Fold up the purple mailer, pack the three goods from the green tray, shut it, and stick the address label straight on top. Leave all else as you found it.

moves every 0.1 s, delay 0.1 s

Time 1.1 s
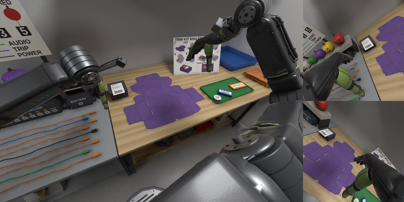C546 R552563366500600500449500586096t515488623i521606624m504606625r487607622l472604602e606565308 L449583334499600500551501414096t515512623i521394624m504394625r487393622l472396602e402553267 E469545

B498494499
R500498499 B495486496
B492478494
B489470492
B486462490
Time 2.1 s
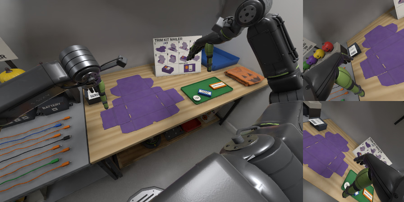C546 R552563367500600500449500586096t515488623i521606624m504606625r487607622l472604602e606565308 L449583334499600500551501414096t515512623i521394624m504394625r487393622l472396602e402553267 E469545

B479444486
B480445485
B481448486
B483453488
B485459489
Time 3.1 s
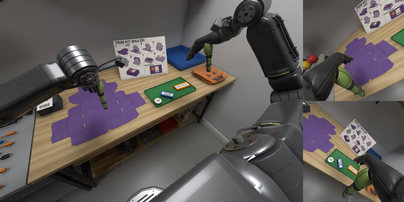C546 R551563366500600500449500586096t515488623i521606624m504606625r487607622l472604602e605564308 L448582334499600500551501414096t515512623i521394624m504394625r487393622l472396602e400553266 E469545

hold
hold
hold
hold
hold
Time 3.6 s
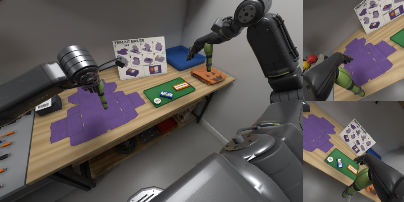C546 R552563366500600500449500586096t515488623i521606624m504606625r487607622l472604602e607564308 L449583334500600500551500414096t515512623i521394624m504394625r487393622l472396602e402553267 E469545

hold
hold
hold
hold
E507500
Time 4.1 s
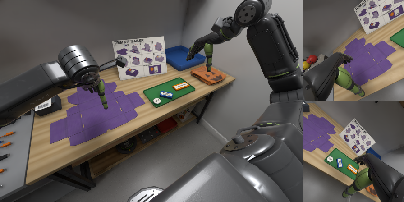C546 R552563366500600500449500586096t515488623i521606624m504606625r487607622l472604602e606564308 L449583334499600500551501414096t515512623i521394624m504394625r487393622l472396602e402553267 E469545

E529501
E561501
E589502
E602502
E594502
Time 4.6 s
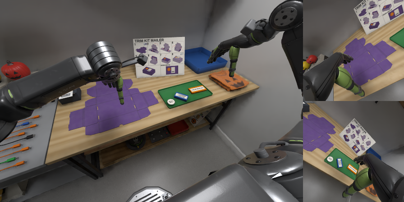C546 R578563353500600500467500594096t515488623i521606624m504606625r487607622l472604602e620564285 L471583342499600500533501406096t515512623i521394624m504394625r487393622l472396602e412553286 E481546

E566501
hold
hold
hold
hold
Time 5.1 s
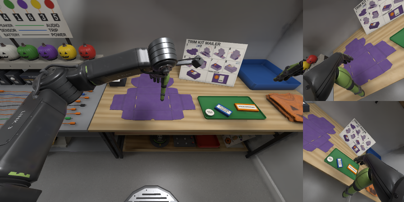C547 R616563320500600500500500600096t515488623i521606624m504606625r487607622l472604602e632564241 L511582345500600501499501400096t515512623i521394624m504394625r487393622l472396602e436553312 E500546

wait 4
Li501500500r500513502l500503502
Li502500500m501500500r501546492l502524507
Lm502500500r502561468l506556494
Li502500500r502551450l507561465
Lr501521456l504539454
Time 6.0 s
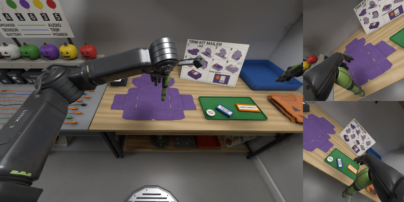C547 R616563319500600500501500600096t515488623i521606624m504606625r487607622l472604602e632564240 L512582345500600501499501400096t515512623i523395624m505394625r488438613l474423609e436553312 E500546

Lr501505475l502511464
Ll500500488
Lr501500496l501500497
Lr500500498l501500498
Ri501500500r500487501l500497502
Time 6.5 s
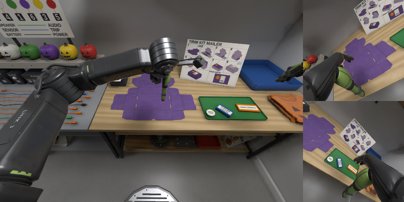C547 R616563319500600500501500600096t515488623i521606624m504606625r487607622l472604602e632564240 L512582345500600501499501400096t515512623i524395624m506394625r490460567l479462563e436553312 E500546

Ri502500500m501500500r500460494l502476507 Lr500500499
Rm502500500r502439468l506444494 Ll500499499
Ri502500500m502500500r503448451l507439465
Rr502475452l505461454
Rr501495473l502490464
